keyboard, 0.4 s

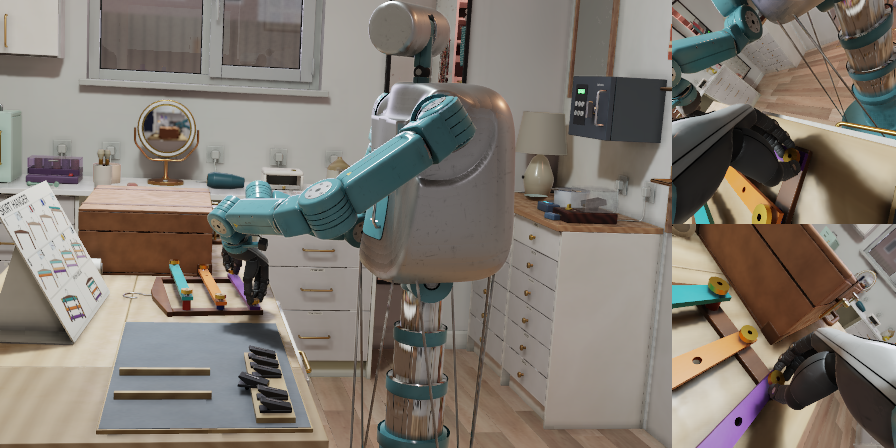R -237 492 2337, 0 100 0, -48 0 88, 16, tips 16 32 124, 24 64 125, 6 62 124. L -159 491 2027, 0 100 0, -37 0 -93, 16, tips 16 -31 124, 23 -63 126, 6 -61 124. Base. Camera 530, 1 15 99, 100 -5 0

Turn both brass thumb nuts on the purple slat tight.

R> w1 q9 x13 thumb -3 -15 4 index 1 9 2 middle 0 5 2 L> q10 x13 thumb -1 15 5 index 1 -12 3 middle -1 -6 2
